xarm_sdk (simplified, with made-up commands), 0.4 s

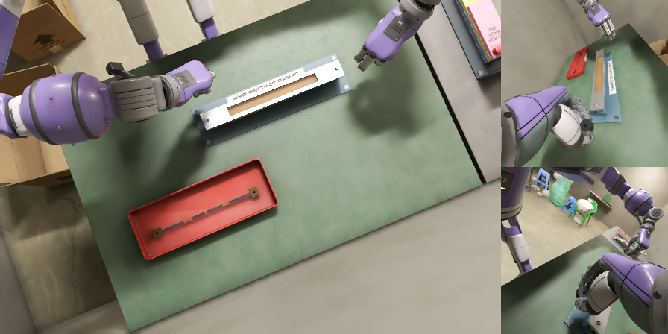R 372 -16 89, 0 0 -100, -27 96 0, 20, tips 15 29 124, 23 64 125, 6 65 126, -10 43 56. L 445 371 89, 0 0 -100, -48 88 0, 21, tips 15 -29 124, 23 -65 125, 6 -65 125, -10 -42 56. Base. Camera 649 -2 933, -8 4 -100, 38 92 1
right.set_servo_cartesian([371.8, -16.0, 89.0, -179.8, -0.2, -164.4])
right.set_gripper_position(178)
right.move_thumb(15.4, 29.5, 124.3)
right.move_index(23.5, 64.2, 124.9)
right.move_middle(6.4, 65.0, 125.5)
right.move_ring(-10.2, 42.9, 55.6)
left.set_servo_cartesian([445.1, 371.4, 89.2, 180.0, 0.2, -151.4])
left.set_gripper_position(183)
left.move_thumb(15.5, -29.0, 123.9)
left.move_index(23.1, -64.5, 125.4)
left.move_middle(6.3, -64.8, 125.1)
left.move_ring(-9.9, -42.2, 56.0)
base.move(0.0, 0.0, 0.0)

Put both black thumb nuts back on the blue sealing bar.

right.set_servo_cartesian([392.4, -14.8, 93.1, -180.0, -0.3, -131.1])
right.set_gripper_position(46)
right.move_thumb(16.4, 44.5, 120.2)
right.move_index(22.7, 58.5, 123.4)
right.move_middle(6.1, 56.1, 122.5)
right.move_ring(-10.2, 42.1, 56.2)
left.set_servo_cartesian([444.7, 356.0, 94.0, 179.9, 0.1, -116.0])
left.set_gripper_position(53)
left.move_thumb(16.5, -43.0, 119.9)
left.move_index(22.2, -58.0, 123.8)
left.move_middle(6.1, -57.8, 122.6)
left.move_ring(-9.8, -41.4, 56.4)
base.move(-0.1, 0.1, 0.0)
